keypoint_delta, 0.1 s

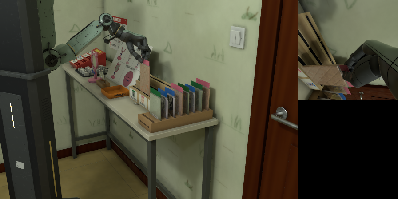R -35 374 1648, 37 78 -50, 86 -8 51, 0, tips 19 47 147, 29 62 150, 8 62 149, -14 52 67. Base. Camera 1472, 0 34 94, 100 1 0

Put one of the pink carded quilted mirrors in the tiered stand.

R503504531502500502502500502t503527488i498486493m499487493r500500500 B500500500
